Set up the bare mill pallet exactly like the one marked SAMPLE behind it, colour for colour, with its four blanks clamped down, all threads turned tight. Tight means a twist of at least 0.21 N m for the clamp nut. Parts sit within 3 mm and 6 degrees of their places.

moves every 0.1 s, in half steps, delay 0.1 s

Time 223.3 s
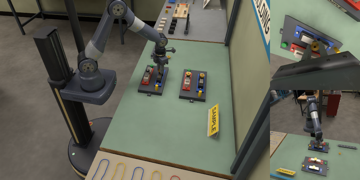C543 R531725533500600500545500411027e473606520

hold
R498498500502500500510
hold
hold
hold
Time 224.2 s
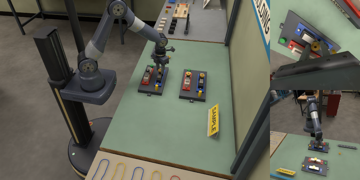C543 R531725534500600501565501424037e473606520

R498498498498390500500
R498498498498394500500
R498498500500392500500
R498498498500392500500
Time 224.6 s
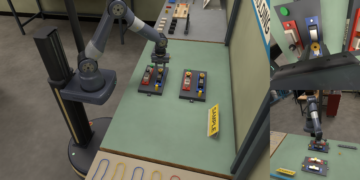C543 R531724534500600500600500495037e473606520

R498500498500390500500
R498500498500394500500
R498498498500394500500
R498498498500392498500
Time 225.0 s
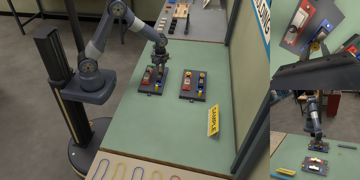C543 R531725533500600501571500570037e473606520

R498498500500392498500
R498498500498392500500
R500498500498392500500
R498500498500390500500
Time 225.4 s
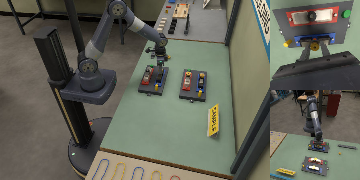C543 R531724534500600500487500599037e473606520

R498500498500390500500
R498498498498394498500
R498498500498392498500
R498498500500392500500
